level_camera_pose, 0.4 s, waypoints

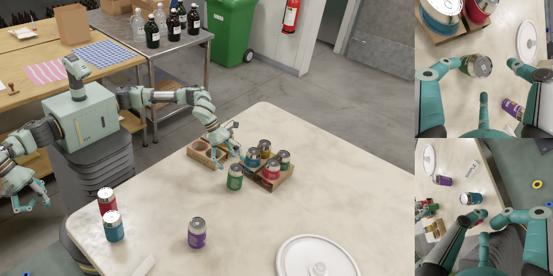R -472 858 704, 61 77 -16, -75 63 20, 10, tips 0 1 147, 17 10 108, -16 10 108. L 149 939 1034, 53 77 -37, 63 -64 -44, 93, tips 0 54 146, 47 -27 146, -47 -27 146. Base. Camera 2012, 3 63 78, 100 -5 0
R382715426561577484425563520010t500500500i500500500m500500500 L537735509553577463563436456093t500500500i500500500m500500500 B500500500

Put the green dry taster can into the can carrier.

Rt500501500 L544745504553576463563436456081t500496500i496502500m504503500
